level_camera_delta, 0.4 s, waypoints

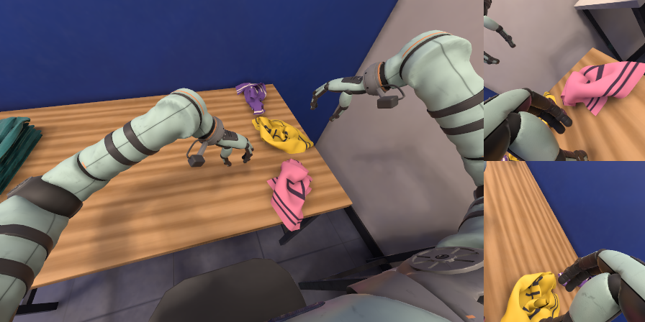R 235 284 388, -8 99 8, -70 -11 70, 46, tips 12 10 105, 18 68 105, 3 69 105. L 0 376 280, 4 100 1, -94 4 -33, 32, tips 13 -17 104, 18 -62 105, 4 -63 105. Base. Head -15 45. Camera 1340, 3 80 60, 100 -4 0

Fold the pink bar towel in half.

R508496499502500502500t500500500i500500500m500500500 L563544510501522498502t499502500i500499500m500500501 B500500500 E501500
